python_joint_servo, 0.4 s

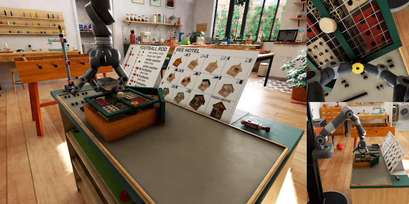R joints 1 44 36 110 -52 46 -95, 515 238 109, 0 0 -100, -78 62 0, 21, tips 0 -23 158, 30 124 157, 0 21 160, -30 124 158. Torso joints 767. Camera 186 -328 309, 67 65 -36, 69 -72 0
arm.servo_j([0.020, 0.763, 0.625, 1.916, -0.901, 0.797, -1.649])
arm.gripper.move(0.021)
arm.move_thumb(0.000, -0.023, 0.158)
arm.move_index(0.030, 0.124, 0.157)
arm.move_middle(0.000, 0.021, 0.160)
arm.move_ring(-0.030, 0.124, 0.158)
torso.move(0.767)

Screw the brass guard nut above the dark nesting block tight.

arm.servo_j([-0.101, 0.718, 0.472, 1.910, -0.723, 0.740, -0.960])
arm.gripper.move(0.004)
arm.move_thumb(0.000, -0.016, 0.154)
arm.move_index(0.030, 0.117, 0.163)
arm.move_middle(0.000, 0.008, 0.153)
arm.move_ring(-0.030, 0.117, 0.163)
